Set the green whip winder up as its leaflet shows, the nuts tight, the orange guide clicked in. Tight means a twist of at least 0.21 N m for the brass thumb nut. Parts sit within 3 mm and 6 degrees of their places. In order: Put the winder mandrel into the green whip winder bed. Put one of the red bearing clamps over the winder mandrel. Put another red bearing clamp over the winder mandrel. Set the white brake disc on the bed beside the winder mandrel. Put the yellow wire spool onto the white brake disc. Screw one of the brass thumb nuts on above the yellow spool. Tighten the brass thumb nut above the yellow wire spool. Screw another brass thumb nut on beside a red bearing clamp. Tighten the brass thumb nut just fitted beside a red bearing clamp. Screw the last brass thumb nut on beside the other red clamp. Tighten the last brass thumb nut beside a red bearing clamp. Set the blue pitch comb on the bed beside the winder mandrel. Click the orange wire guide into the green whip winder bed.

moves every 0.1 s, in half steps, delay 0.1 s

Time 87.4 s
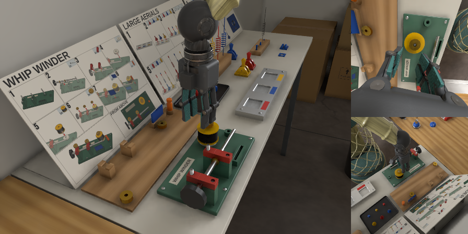C533 R507602406501600500588499453044e596473439

R444506445501392502500e463566509
R444508445498390501500e462568502
R444508445498392501500
R444508445500392503500
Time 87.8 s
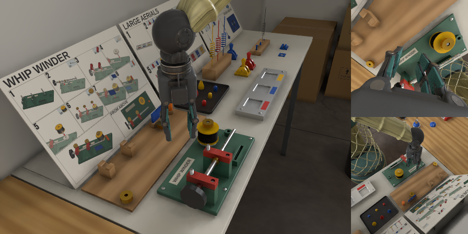C533 R495603395501600500595499532044e588488439

R444506445500392503500
R447508446500392503500
R447508446501396502500
R447506446501394502500e465596478
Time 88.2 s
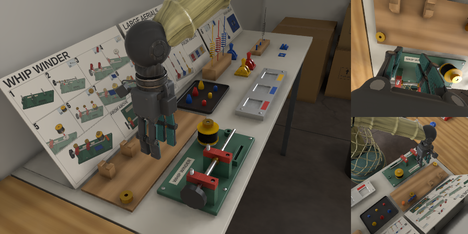C533 R483605383500600500543500590044e581504435

R445506444498392501500e467622487
R446512454498398501500e471608470
R450514456500406503500e476580449
R464516459500426503500e480568453
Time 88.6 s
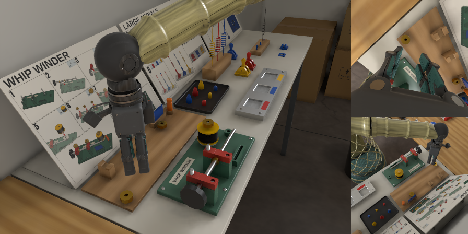C533 R471607372501600500468501595044e574526427

R476524473501452502500e488550462
R486520491501476502500e496526480
R496508495
hold
